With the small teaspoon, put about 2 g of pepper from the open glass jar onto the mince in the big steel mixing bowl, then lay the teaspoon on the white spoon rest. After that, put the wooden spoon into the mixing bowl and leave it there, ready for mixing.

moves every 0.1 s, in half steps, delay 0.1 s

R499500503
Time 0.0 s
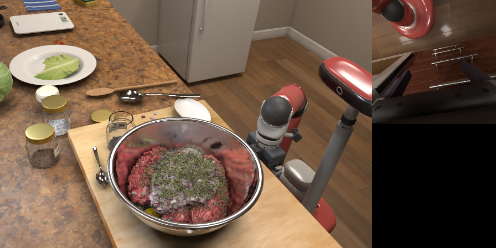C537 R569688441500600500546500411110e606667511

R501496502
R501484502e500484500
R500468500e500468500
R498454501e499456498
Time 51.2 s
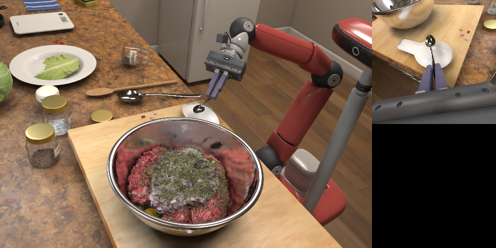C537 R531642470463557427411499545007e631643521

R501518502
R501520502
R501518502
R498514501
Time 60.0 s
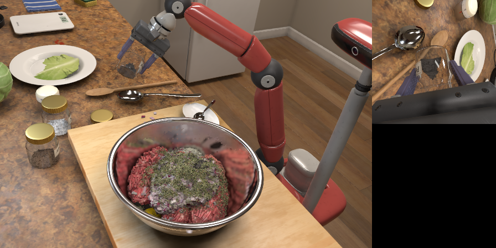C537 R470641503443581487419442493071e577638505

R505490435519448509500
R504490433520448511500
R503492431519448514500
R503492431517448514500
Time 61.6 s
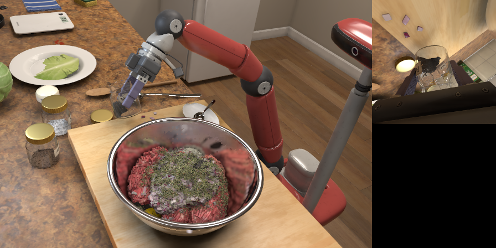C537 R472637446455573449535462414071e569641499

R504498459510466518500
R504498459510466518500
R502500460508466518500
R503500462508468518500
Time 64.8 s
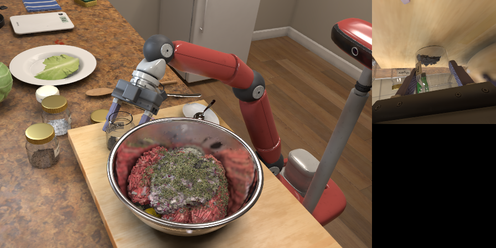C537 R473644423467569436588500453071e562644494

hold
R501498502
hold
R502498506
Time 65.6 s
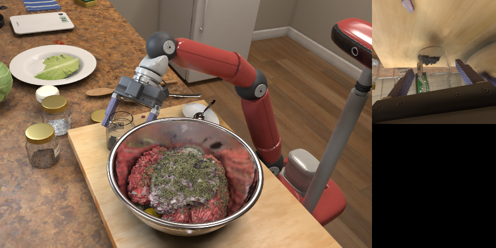C537 R475643426466569436588500453094e564643496

R531470561
R529472564500502500495
R526476571500508500500
R527480582500514500489
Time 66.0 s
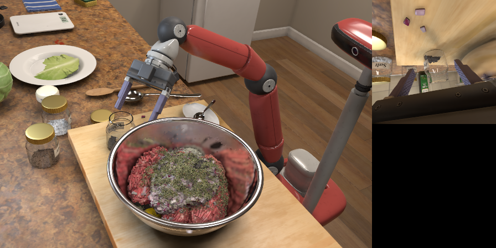C537 R480638436466569436588500453089e571640500

R526484600500522500500
R526488611500528500490
R525494618500530500500
R525500618502530499491
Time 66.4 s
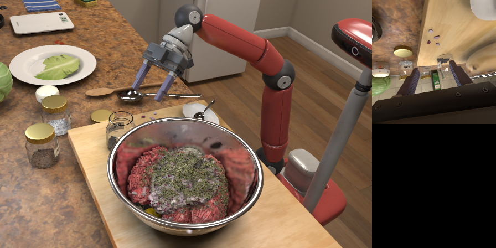C537 R486634459455569443579500438068e585637503

R525504613501530497500
R525510609501530497492
R523514603502528499500
R522518602502526499491
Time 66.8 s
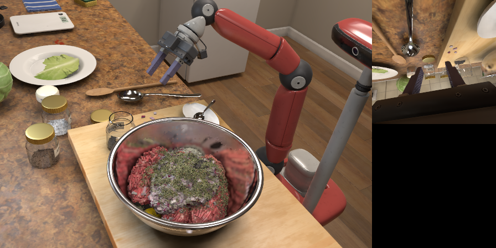C537 R491636482445570454564499423051e599636503

R523522599502526499500
R522526597502526499493
R522526591502524499500
R518522582501520497500
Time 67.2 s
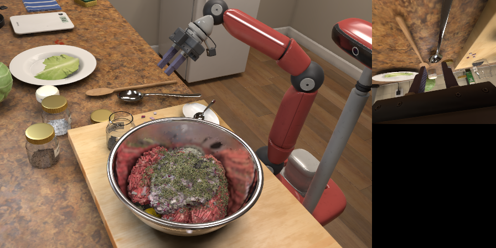C537 R495640499439570464551500414034e607636502

R512516558501516497500
R507510536500510500500
R504504515
R502500506500502500497
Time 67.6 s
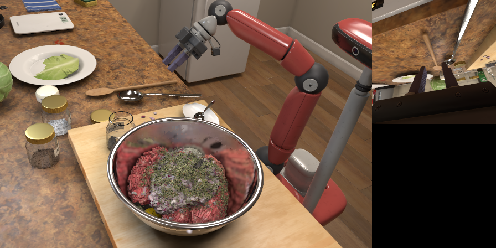C537 R498643512435570471540500409034e611637501

R500500500
hold
R498500501
hold
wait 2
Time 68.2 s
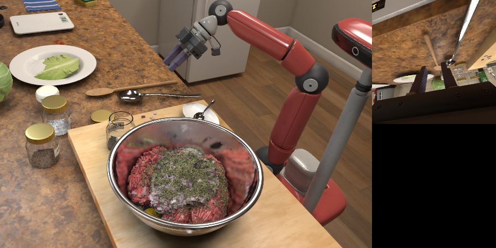C537 R498644512435571472540500408031e611637501

hold
hold
R499500503
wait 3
R494510501499500503500
R488524498497500508500
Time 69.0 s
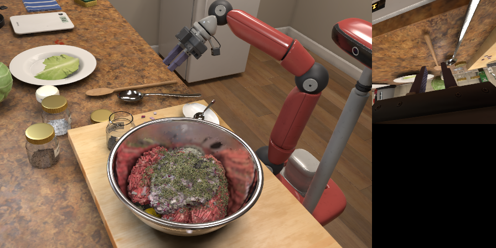C537 R498644513435571472540500408031e611637501

R481538495495500513500
R479542496494500516500
R481540495493500514500e514502492
R486534497495500509500
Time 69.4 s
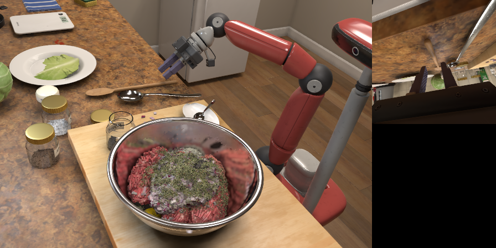C537 R494651512429563469540500408031e614637500

R490528498498500505500
R493524499
R496518500
R497514499
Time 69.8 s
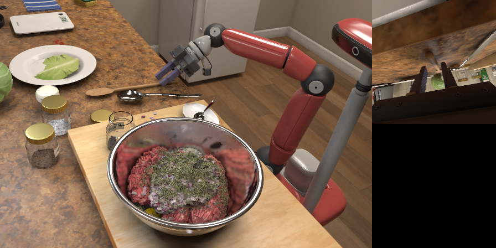C537 R492657511427560468540500408031e615637500

hold
hold
hold
R499500503500500500468
hold
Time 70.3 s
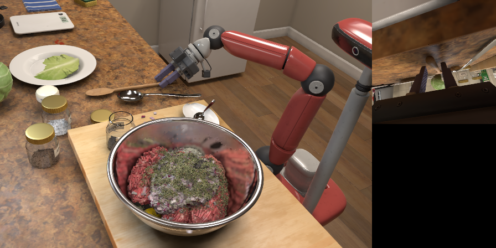C537 R492658511427560468540500408031e615637500

hold
R500500500
hold
hold
hold
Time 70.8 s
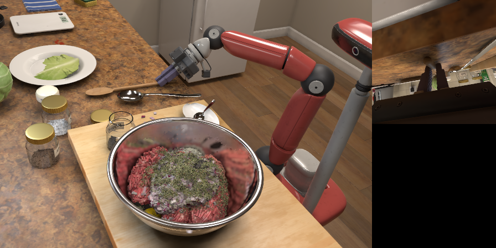C537 R492658511427560468540500408011e615637500

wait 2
Re504500515
Re508502525
Re508502529
Re507502527
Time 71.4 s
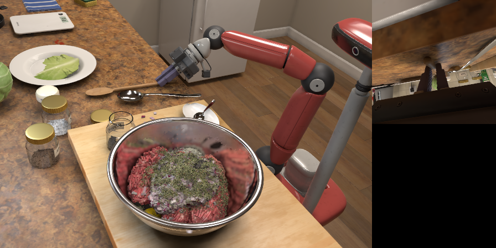C537 R492658511427560468540500408011e616637502

Re508502529
Re508502529
Re506502530
Re506502530
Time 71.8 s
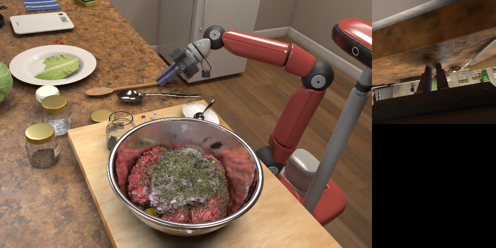C537 R492658511427560468540500408011e618638508

Re507504532
Re505504533
Re505506533
Re504506535
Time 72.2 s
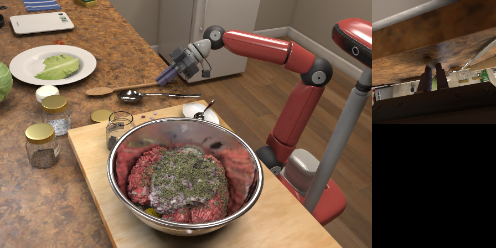C537 R492658511427560468540500408011e619638514

R500498500e503506533
R500488500e500502520
R500474500
R500460500
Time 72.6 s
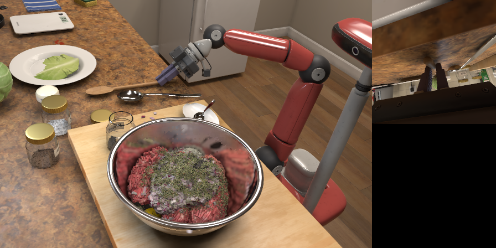C537 R492657511427560468540500408011e620639520

R499448498
R500440489499500503500
R501434476498500505500
R503424455495498509500
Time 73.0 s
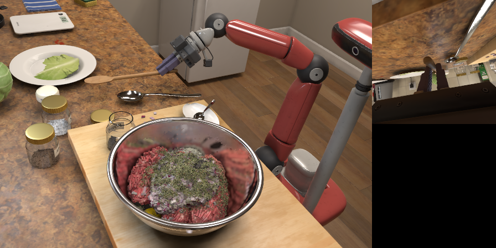C537 R492646510426560468540500408011e617639519

R506416434494498511500
R516430410495498509500
R525448396499498507500
R530460387498496505500
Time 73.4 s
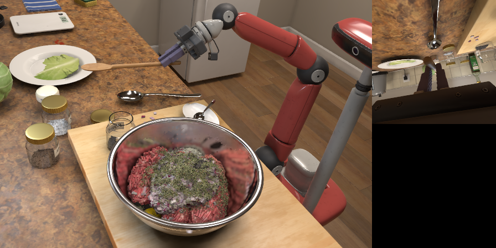C537 R494632497424555466541500409011e617638517

R532466386
R532470388499496503500
R537472388
R544476390498496501500
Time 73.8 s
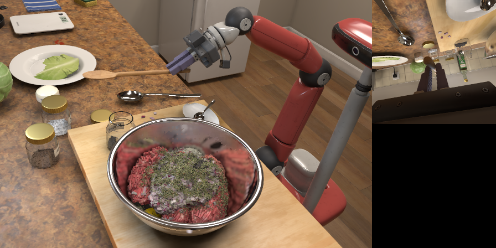C537 R501624471423553464543501410011e618638514

R552480393
R561486398501496497500
R568490401
R570494405501496497500
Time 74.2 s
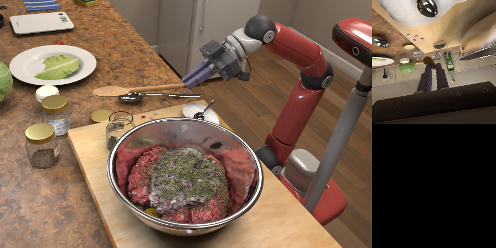C537 R512621448424554463544501410011e618638510

R572494408500496496500
R564496420503496492500
R554498433504498489500
R543502449507498486500
